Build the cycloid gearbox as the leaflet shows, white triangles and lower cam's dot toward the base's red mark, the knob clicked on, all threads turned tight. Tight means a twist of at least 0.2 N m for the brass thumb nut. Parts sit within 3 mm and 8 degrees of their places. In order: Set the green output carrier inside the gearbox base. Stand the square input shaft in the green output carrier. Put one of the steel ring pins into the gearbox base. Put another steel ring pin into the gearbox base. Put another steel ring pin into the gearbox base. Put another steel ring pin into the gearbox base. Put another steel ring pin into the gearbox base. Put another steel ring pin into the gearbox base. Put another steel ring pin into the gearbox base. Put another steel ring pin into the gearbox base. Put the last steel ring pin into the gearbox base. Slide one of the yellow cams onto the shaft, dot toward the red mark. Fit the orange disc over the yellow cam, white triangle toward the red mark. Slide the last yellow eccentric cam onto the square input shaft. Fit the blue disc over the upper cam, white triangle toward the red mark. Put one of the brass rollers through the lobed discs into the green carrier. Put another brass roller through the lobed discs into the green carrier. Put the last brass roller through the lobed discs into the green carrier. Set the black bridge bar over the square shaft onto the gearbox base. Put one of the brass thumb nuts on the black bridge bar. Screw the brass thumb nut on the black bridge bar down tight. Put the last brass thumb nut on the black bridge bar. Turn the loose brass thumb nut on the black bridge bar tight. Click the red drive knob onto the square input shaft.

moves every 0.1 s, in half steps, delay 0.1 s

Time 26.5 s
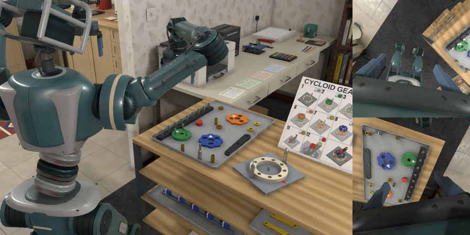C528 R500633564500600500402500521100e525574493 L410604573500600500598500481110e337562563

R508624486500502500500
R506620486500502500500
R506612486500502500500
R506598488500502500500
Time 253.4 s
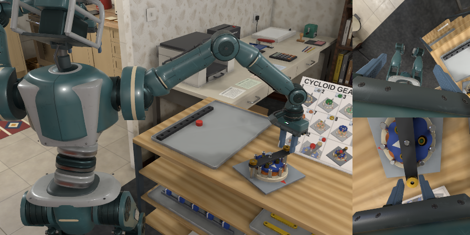C528 R599674510500600500433500574035e537578511 L406604582500600500600500498110e336562560

R500500502500386500500e501502458
R500500500500386502500
R500500498500386502500
R500500500500388500500
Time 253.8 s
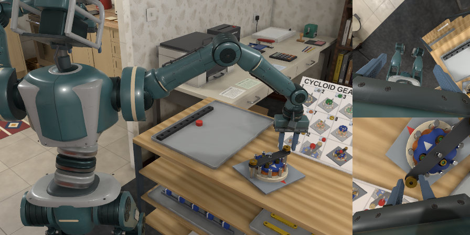C528 R599674510500600500400500495035e537578502 L406604582500600500600500498110e336562560

R500502502500388500500
R500502500500386500500
R500500500500386500500
R500500502500386502500
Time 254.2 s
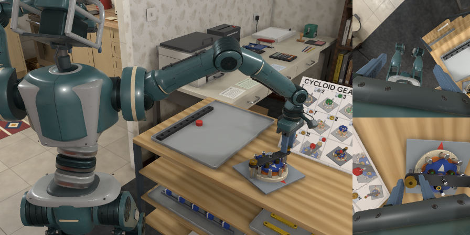C528 R599674510500600500448500414035e537580493 L406604582500600500600500498110e336562560

R500500502500386502500
R500500500500386500500
R500500500500386500500
R500500500500386502500
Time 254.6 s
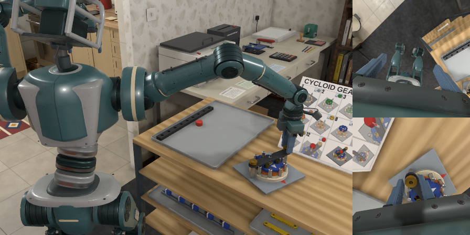C528 R599674511500600500533500406035e537584487 L406604582500600500600500498110e336562560

R500500500500386502500e501522470
R500500500500388500500
R500500500500386500500
R500500500500386502500
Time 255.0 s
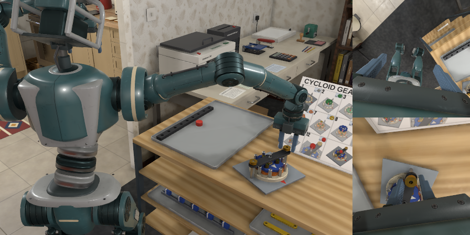C528 R599674510500600500589500455035e537587482 L406604582500600500600500498110e336562560

R500500502500386502500
R500500502500386502500
R500500500500386502500
R500500500502390500500
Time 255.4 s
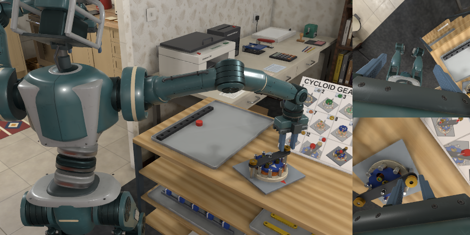C528 R599674511500600500587500550035e538592478 L406604582500600500600500498110e336562560

R500500500500410500500
R500500500500436500465
R500500500500466502500
hold
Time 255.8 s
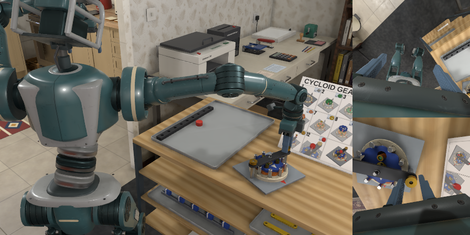C528 R599674511500600500551500586027e538594476 L406604582500600500600500498110e336562560

R500500500
R500500500500508500500
R500500500500546500500e500498500
R500500500500590498500
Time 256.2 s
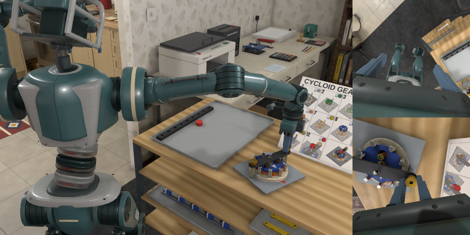C528 R599674511500600500563500578026e538594476 L406604582500600500600500498110e336562560

R500500500500608498500
R500500500500608500500
R500500500500610500500
R500500500498610498500
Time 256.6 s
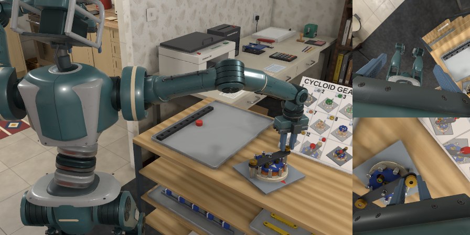C528 R599674511500600500600500505026e538590479 L406604582500600500600501498110e336562560

R500500500498610498500
R500500500500610498500
R500500500500610498500
R500500500500610498500e500488518
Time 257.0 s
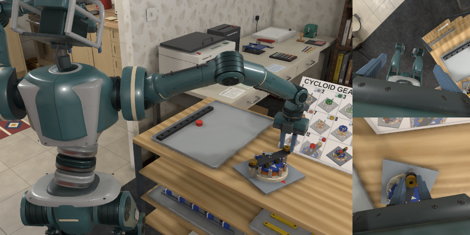C528 R599674511500600500570500428026e538586484 L406604582500600500600500498110e336562560

R500500500498608498500
R500500500498608498500
R500500500500610500500
R500500498500610500500
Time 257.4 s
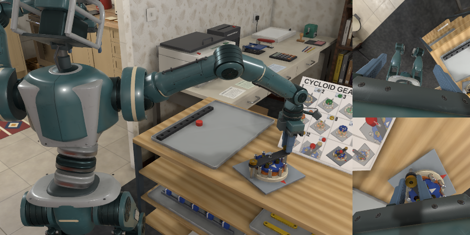C528 R599674511500600500504500400026e537583488 L406604582500600500600500498110e336562560

R500500498498610498500
R500500500498610498500
R500500500500610500500
R500500498500610500500
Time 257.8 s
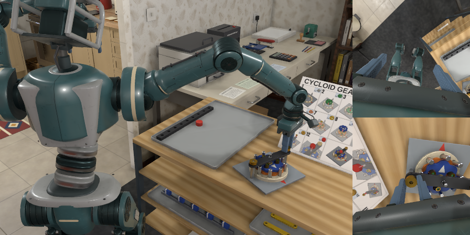C528 R599675511500600500421500439026e537580496 L406604582500600500600500498110e336562560

R500500498498610500500e500492528
R500500498498610498500
R500500498500610498500
R500500498500608500500
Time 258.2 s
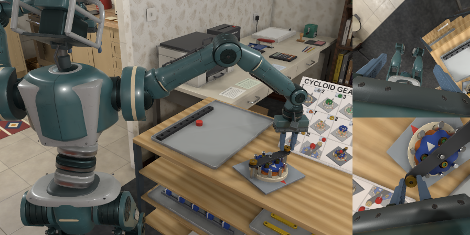C528 R599675511500600500400500509026e537578501 L406604582499600500600501498110e336562560

R500500498500608500500
R500500498498610498500
R500498498498610498500
R500498498500602500500
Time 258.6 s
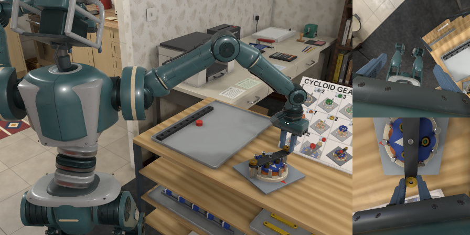C528 R599675511500600500440500580026e537578509 L406604582499600500600501498110e336562560

R500498498500562500500
R500498498498520500500
hold
hold
